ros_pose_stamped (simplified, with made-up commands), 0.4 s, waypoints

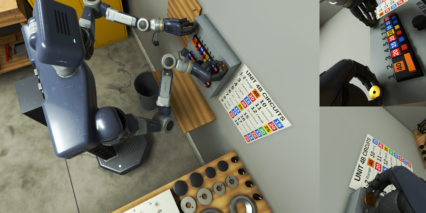R 615 -152 1333, 100 -4 0, -4 -98 -20, 20, tips 16 30 124, 24 64 126, 5 65 126, -10 43 56, -22 42 51. L 622 119 1332, 100 -3 -1, 2 95 -32, 20, tips 17 -32 123, 24 -67 125, 6 -67 125, -10 -43 55, -22 -42 51. Base. Camera 141 -443 1989, 20 34 -92, 90 -44 3
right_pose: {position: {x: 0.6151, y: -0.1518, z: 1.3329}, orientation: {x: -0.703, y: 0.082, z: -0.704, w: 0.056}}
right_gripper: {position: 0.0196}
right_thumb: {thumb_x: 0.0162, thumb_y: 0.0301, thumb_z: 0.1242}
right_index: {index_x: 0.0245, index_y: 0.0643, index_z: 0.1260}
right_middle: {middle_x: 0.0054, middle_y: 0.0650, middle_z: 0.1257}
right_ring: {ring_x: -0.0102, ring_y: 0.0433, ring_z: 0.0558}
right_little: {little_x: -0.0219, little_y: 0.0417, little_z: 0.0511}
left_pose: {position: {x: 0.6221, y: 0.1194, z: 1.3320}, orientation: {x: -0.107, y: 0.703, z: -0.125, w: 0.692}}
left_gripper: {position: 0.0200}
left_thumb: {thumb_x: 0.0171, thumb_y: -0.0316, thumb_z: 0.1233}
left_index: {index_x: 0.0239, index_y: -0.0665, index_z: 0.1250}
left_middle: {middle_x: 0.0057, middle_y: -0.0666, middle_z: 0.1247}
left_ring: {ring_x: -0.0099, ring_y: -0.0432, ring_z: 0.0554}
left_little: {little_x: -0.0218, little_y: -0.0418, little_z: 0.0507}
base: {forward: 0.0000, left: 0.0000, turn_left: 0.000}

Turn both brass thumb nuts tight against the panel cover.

right_pose: {position: {x: 0.6150, y: -0.1489, z: 1.3336}, orientation: {x: -0.697, y: -0.124, z: -0.691, w: -0.149}}
right_gripper: {position: 0.0317}
right_thumb: {thumb_x: 0.0155, thumb_y: 0.0222, thumb_z: 0.1242}
right_index: {index_x: 0.0234, index_y: 0.0729, index_z: 0.1253}
right_middle: {middle_x: 0.0054, middle_y: 0.0730, middle_z: 0.1250}
right_ring: {ring_x: -0.0102, ring_y: 0.0423, ring_z: 0.0568}
right_little: {little_x: -0.0215, little_y: 0.0417, little_z: 0.0511}
left_pose: {position: {x: 0.6225, y: 0.1182, z: 1.3336}, orientation: {x: -0.248, y: 0.666, z: -0.265, w: 0.652}}
left_gripper: {position: 0.0283}
left_thumb: {thumb_x: 0.0174, thumb_y: -0.0274, thumb_z: 0.1236}
left_index: {index_x: 0.0242, index_y: -0.0713, index_z: 0.1251}
left_middle: {middle_x: 0.0057, middle_y: -0.0706, middle_z: 0.1247}
left_ring: {ring_x: -0.0101, ring_y: -0.0427, ring_z: 0.0560}
left_little: {little_x: -0.0215, little_y: -0.0418, little_z: 0.0508}
base: {forward: 0.0002, left: 0.0000, turn_left: 0.000}
